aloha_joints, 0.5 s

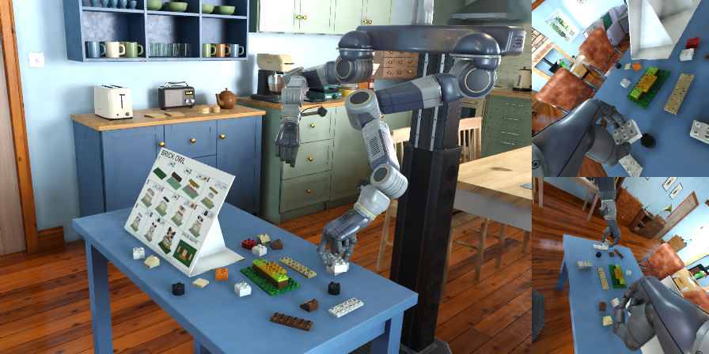R joints 89 75 -110 126 69 -46 -5, 352 -201 240, 0 0 -100, 71 70 0, 0, tips 17 38 106, 19 56 108, 7 43 74, -10 40 66, -21 39 59. L joints -45 69 118 85 -27 -62 -100, 514 154 104, -1 0 -100, -88 48 1, 25, tips 15 -27 124, 23 -68 125, 5 -68 124, -10 -41 57, -22 -41 52. Torso joints 666. Base. Camera 1372 894 641, -61 -74 -28, -77 63 3
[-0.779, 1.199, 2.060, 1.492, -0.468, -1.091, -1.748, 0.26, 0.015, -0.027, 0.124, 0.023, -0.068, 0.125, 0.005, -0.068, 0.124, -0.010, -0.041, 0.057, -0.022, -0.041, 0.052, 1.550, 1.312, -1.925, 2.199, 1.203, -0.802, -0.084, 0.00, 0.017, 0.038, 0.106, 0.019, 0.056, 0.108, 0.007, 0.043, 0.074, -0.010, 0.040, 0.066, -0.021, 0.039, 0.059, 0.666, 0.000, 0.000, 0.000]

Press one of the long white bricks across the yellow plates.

[-0.863, 1.365, 2.052, 1.309, -0.749, -0.731, -1.312, 0.11, 0.020, -0.063, 0.109, 0.021, -0.047, 0.118, 0.005, -0.050, 0.117, -0.011, -0.042, 0.057, -0.021, -0.041, 0.051, 1.552, 1.312, -1.926, 2.200, 1.201, -0.802, -0.084, 0.00, 0.017, 0.038, 0.106, 0.018, 0.056, 0.108, 0.007, 0.043, 0.074, -0.010, 0.041, 0.066, -0.021, 0.039, 0.059, 0.666, 0.000, 0.000, 0.000]
